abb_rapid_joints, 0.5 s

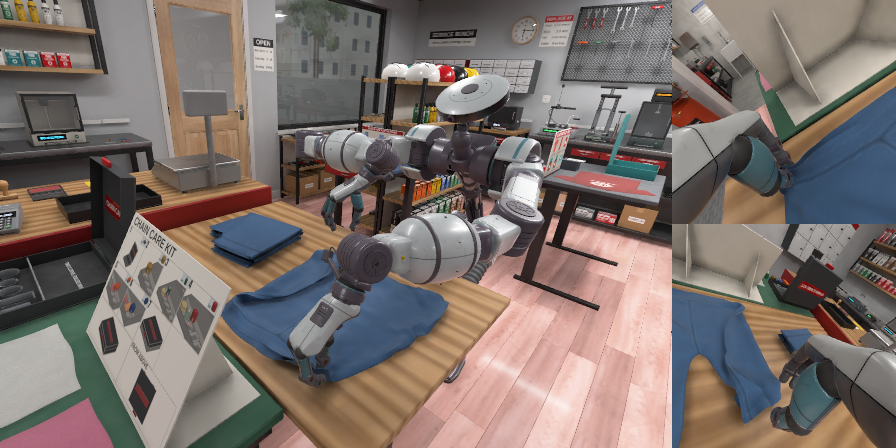R joints 129 41 -85 125 -117 114 -63, 665 -125 132, 1 1 -100, 75 -66 0, 43, tips 21 26 153, 30 89 155, 6 89 154. L joints 120 20 -76 41 65 -63 23, 1080 193 37, -9 0 -100, -100 1 9, 0, tips 22 -45 154, 32 -63 155, 5 -58 154. Torso joints 286. Base. Camera 1432 557 572, -67 -63 -39, -69 72 5
T_ROB_R: MoveAbsJ [128.8,41.3,-84.9,125.0,-117.1,113.7,-62.8], vmax, fine, tool0;
T_ROB_R: g_MoveTo 42.5;
T_ROB_R: Set_thumb [21.3,26.5,153.1];
T_ROB_R: Set_index [29.5,89.3,154.6];
T_ROB_R: Set_middle [5.6,89.4,154.2];
T_ROB_L: MoveAbsJ [119.7,19.6,-76.1,41.4,65.4,-63.4,22.6], vmax, fine, tool0;
T_ROB_L: g_MoveTo 0.0;
T_ROB_L: Set_thumb [21.9,-45.3,153.9];
T_ROB_L: Set_index [31.8,-63.0,155.1];
T_ROB_L: Set_middle [4.8,-57.9,153.8];
Set_torso [285.7];
Set_base [0.0,0.0,0.0];

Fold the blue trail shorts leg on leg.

T_ROB_R: MoveAbsJ [136.6,35.2,-96.4,118.6,-105.3,115.1,-39.4], vmax, fine, tool0;
T_ROB_R: g_MoveTo 42.6;
T_ROB_R: Set_thumb [21.4,27.1,153.3];
T_ROB_R: Set_index [29.6,89.3,154.6];
T_ROB_R: Set_middle [5.6,88.7,154.6];
T_ROB_L: MoveAbsJ [119.7,19.6,-76.2,41.4,65.4,-63.4,22.6], vmax, fine, tool0;
T_ROB_L: Set_thumb [25.2,-77.0,140.9];
T_ROB_L: Set_index [28.3,-42.9,146.1];
T_ROB_L: Set_middle [6.5,-51.0,149.8];
Set_base [-0.1,-0.1,0.0];
